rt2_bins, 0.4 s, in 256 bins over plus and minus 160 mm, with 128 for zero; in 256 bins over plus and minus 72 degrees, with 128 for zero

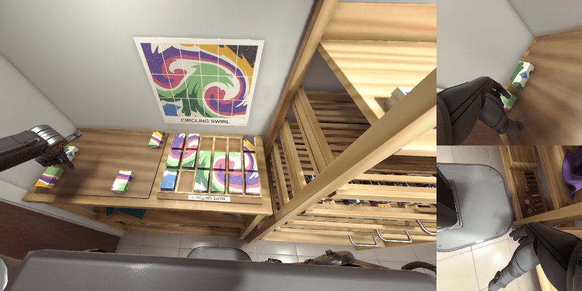R 82 -215 513, -49 -34 -80, 66 46 -60, 81, tips 13 -10 103, 18 89 104, 3 90 105, -11 90 102, -24 88 86. L 415 616 941, -13 3 -99, -29 -96 1, 34, tips 13 -7 105, 13 -71 106, 5 -37 63, -8 -34 56, -18 -33 50. Base. Camera 126 5 1488, 60 3 -80, 5 -100 0

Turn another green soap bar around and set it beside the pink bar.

0 128 128 128 128 128 128 0 128 128 128 128 128 128 128 128 128 128 128 128 128 128 128 112 169 110 129 131 145 148 128 128 128 128 128 128 128 128 128 128 128 128 128 128 128 128 128 128
